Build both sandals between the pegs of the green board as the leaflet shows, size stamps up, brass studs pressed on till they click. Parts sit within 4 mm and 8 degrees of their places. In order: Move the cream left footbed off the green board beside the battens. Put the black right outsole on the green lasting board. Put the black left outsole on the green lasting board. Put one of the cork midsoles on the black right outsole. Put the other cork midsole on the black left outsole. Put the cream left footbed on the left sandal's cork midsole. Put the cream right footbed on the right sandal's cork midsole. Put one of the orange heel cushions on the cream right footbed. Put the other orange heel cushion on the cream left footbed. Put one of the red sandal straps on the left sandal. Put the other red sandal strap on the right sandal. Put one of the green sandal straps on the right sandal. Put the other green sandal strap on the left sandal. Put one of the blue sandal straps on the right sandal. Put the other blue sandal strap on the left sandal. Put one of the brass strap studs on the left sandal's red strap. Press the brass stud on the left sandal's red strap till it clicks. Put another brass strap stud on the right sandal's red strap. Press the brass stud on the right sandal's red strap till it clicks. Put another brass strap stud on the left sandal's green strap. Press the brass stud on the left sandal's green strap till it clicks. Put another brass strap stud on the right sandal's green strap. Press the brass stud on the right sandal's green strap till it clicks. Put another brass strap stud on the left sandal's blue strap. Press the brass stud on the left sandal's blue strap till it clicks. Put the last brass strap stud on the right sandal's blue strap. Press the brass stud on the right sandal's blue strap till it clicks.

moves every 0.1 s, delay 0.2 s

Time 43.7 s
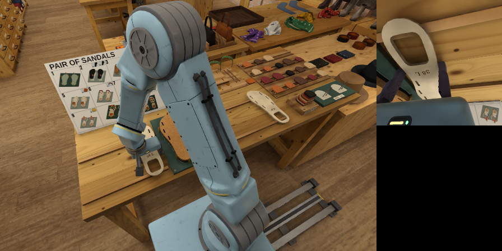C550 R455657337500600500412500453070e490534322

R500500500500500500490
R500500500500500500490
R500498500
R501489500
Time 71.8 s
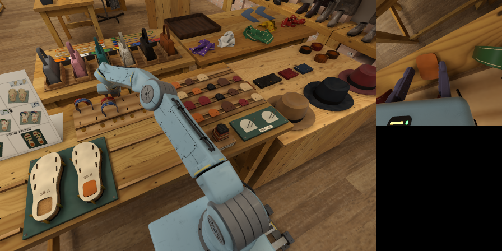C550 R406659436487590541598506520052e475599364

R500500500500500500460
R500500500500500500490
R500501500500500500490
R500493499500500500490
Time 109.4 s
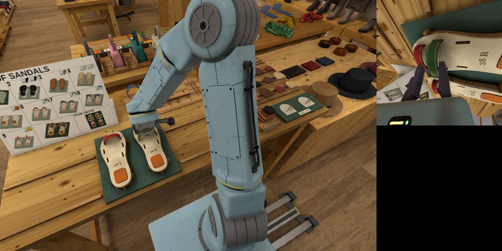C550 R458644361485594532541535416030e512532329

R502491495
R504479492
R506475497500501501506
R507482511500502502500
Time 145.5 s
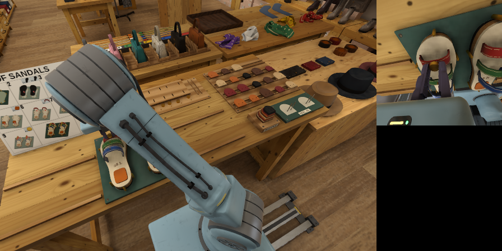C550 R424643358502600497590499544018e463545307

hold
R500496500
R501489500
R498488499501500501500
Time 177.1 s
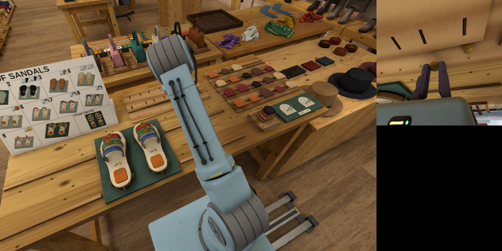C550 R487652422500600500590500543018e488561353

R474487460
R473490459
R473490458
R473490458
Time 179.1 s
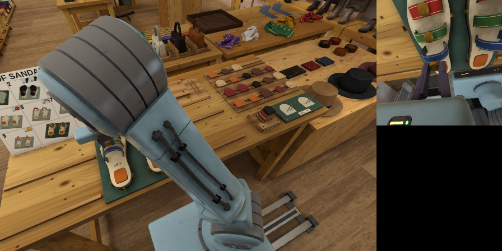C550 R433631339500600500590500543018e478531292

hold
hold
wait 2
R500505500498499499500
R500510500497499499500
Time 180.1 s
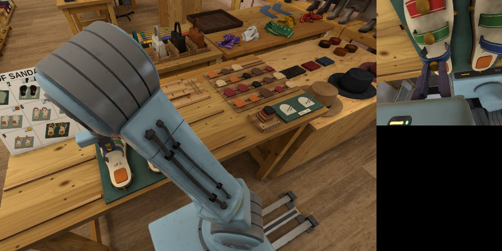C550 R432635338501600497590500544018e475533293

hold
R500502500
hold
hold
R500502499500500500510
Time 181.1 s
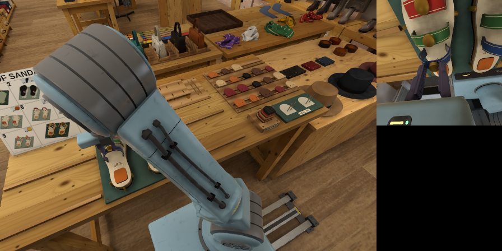C550 R432636339501600497590500543026e474533294

R498488499501500500500
R491493496503500501500
R489500495
R494504497
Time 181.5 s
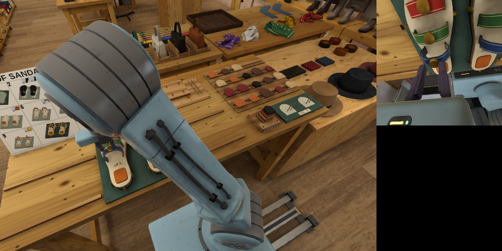C550 R432633338501600498590500544026e475532293

R499509500
R500514500
R500518500500500500500
hold
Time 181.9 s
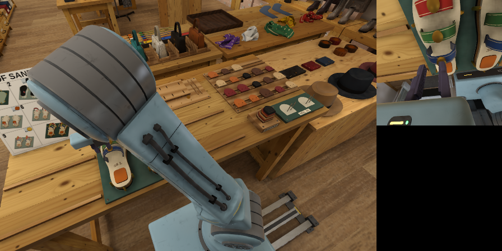C550 R429634337500600500590500544026e474533292

hold
R500502500
R501489501499500499503
R506483508
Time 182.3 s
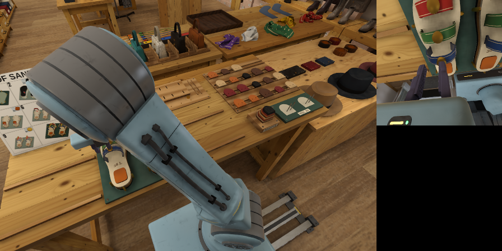C550 R429634338500600501590500544026e473533292

R513486516
R521498528
R527507536
R530510539
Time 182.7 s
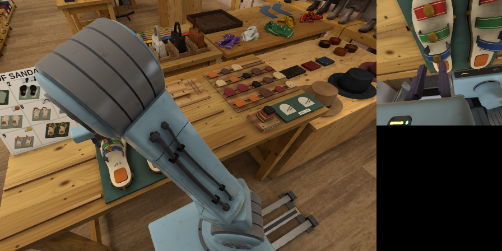C550 R432629341500600500590500544026e477531292

R529510539
R530510540
R531511541
R530511540
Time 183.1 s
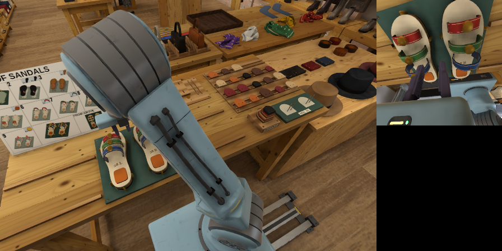C550 R444633357501600500590500544029e478533302

R530510539
R530510539
R529510540
R529510540e509512532
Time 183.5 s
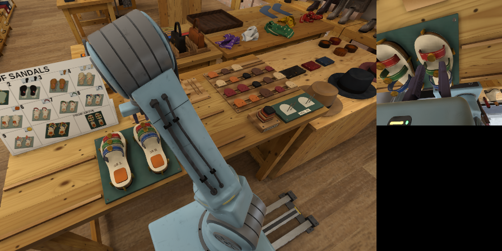C550 R458637375501600499590500544029e479537314

R530511539
R531511539
R529511539
R529510539501501501500
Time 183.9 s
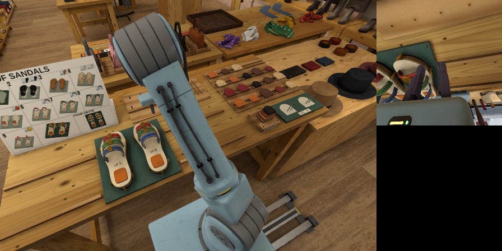C550 R471642392501600500590500544029e482542328

R530510540
R530510539
R530511539
R530511540
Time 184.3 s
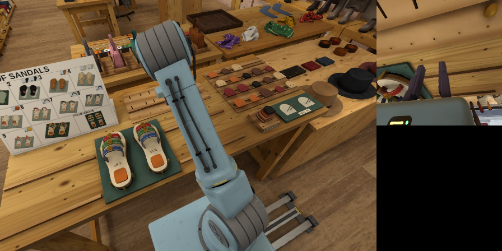C550 R485646410500600500590500543029e487550342

R529510538
R523508531
R517506522
R509503511
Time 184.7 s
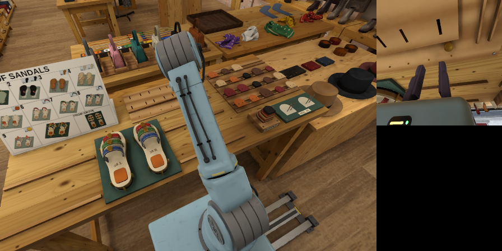C550 R498651427500600500590500543029e494561356

R503501503
R499500500
hold
hold
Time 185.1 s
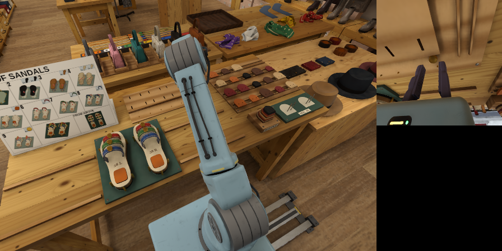C550 R503652433500600500590500543029e497565360

hold
R500506499
R501512499
R500514500
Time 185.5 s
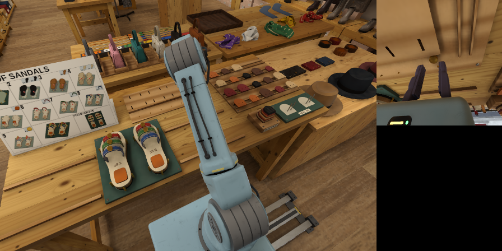C550 R503653433500600500590500543029e497566360

R500512500
R499508499
R497504498
hold
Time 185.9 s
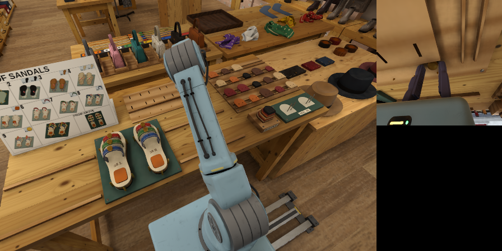C550 R503658433500600500590500543029e497568361

hold
R501500500500500500471
hold
R500500500
hold
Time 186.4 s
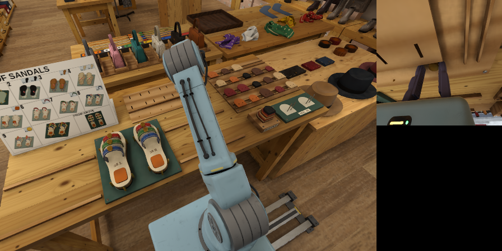C550 R502659432500600500590500543029e496568361

hold
hold
hold
hold
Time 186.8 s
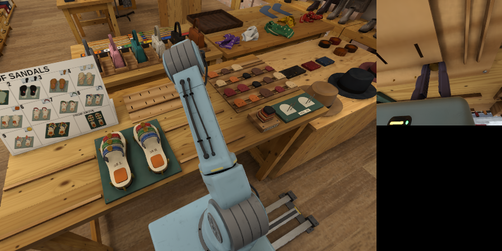C550 R502659432500600500590500543018e496568361

R500498499
R498488495
R494478489e500481487
R487478475
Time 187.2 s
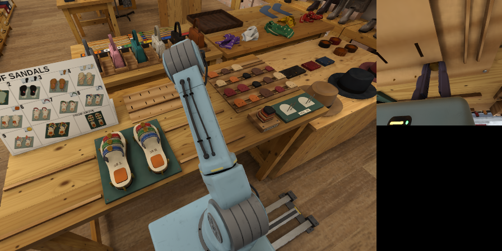C550 R502658432500600500590500543017e496568361

R482483461
R479485455
R478486454
R479487454
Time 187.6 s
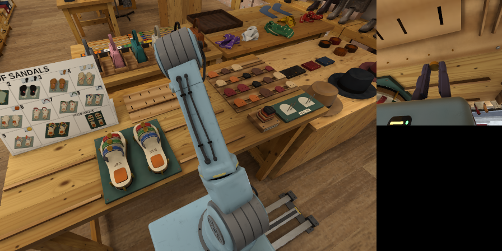C550 R496649419500600501590500543017e493557352

R479487455
R478488455
R478488454
R479487454
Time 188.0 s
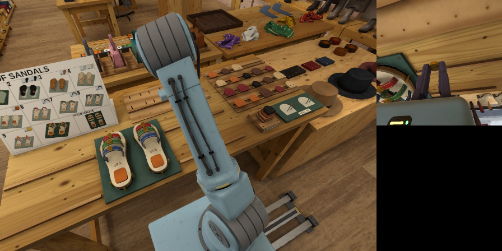C550 R486643399500600501590500543017e488544336

R479487455
R478487454
R478487454
R479488455e508484468
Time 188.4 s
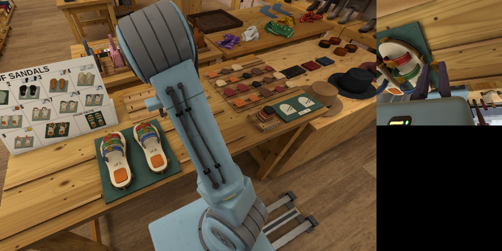C550 R476638378500600501590500543017e487535319

R480488457e510486470
R483490464e508490475
R487493472
R494496486
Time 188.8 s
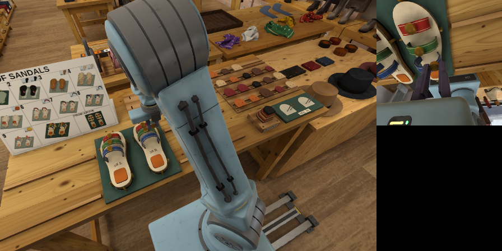C550 R467633359500600501590500543017e490528304

R498499496
hold
hold
hold
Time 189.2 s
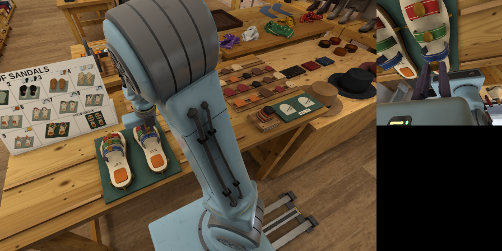C550 R465631354500600500590500543017e492526299

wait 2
R500505499498500499500
R499510499497501498500
R499510500498501498500
R500507499
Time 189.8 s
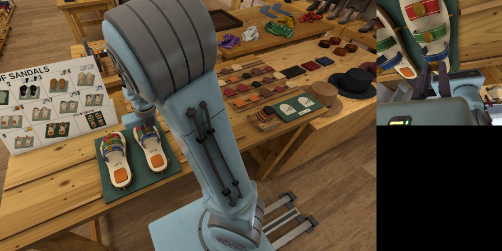C550 R464632354500600499590500543017e490526300

R500506499
R500505500
R500503500
hold
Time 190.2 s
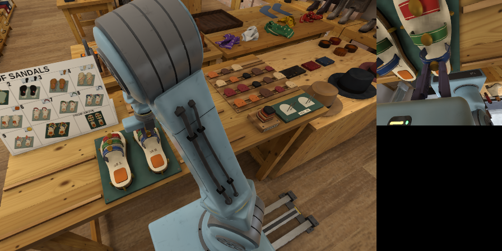C550 R464636353502600497591499542017e487528302

hold
R500502500500500500510
R500502500500500500509
hold
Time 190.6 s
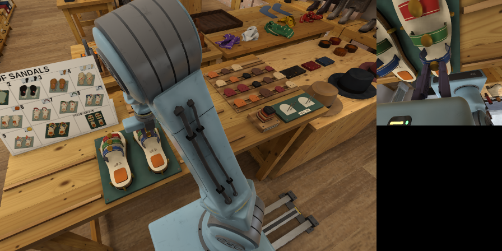C550 R464636353502600498591500542018e487528302

hold
R500496500
R501490500
R498488499
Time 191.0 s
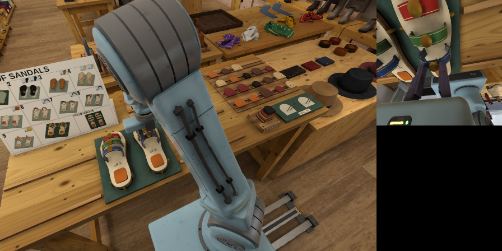C550 R464636353502600497591499542027e487528302

R490493496502500501500
R489500496503500501500
R494505498
R499509500
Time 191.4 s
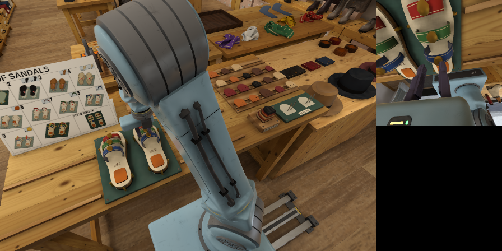C550 R462633353501600499591500542027e489527299

R500515500
R501518500
hold
hold
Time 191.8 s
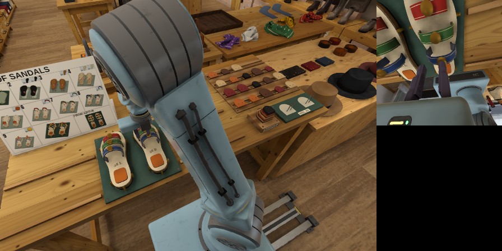C550 R461634353500600501591499542027e487528300

R500502499
R499488500499500500540
R496477504499500501540
R492473508500500501540
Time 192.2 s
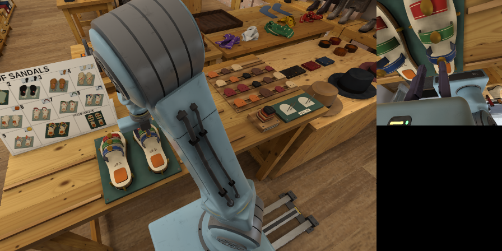C550 R461633352501600500591499542027e488527299

R482474517500500500537
R474473523
R471473526
R473474525
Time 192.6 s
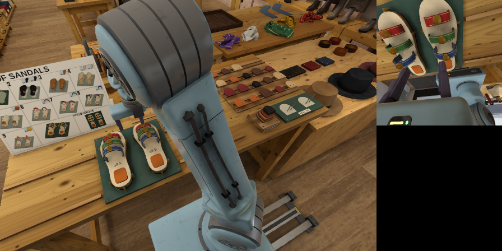C550 R455622358500600500591500542069e490526298

R478479520
R484485515
R492492508
hold
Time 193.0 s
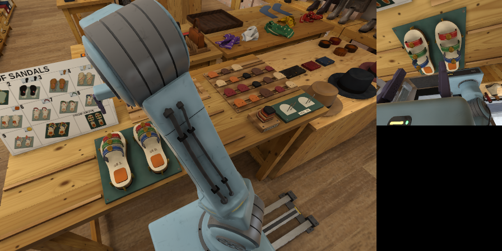C550 R445611367500600500591500542072e484530302

R500500500
hold
hold
hold
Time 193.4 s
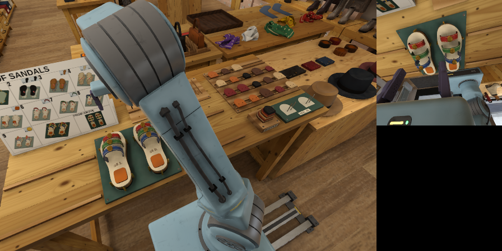C550 R443610369500600500591500542072e483531303

hold
hold
hold
hold
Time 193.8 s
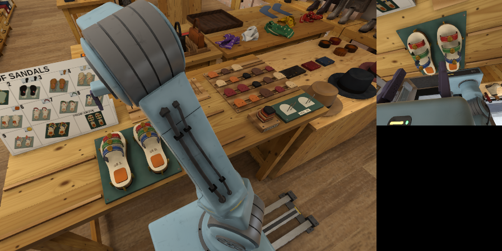C550 R443610369500600500591500542072e482531303

hold
hold
hold
hold
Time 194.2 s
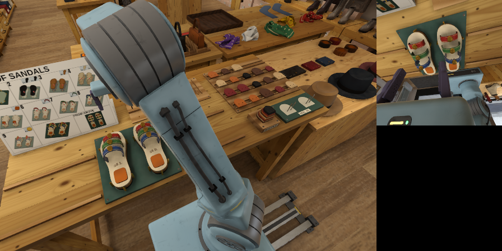C550 R443610369500600500591500542072e482531303

done
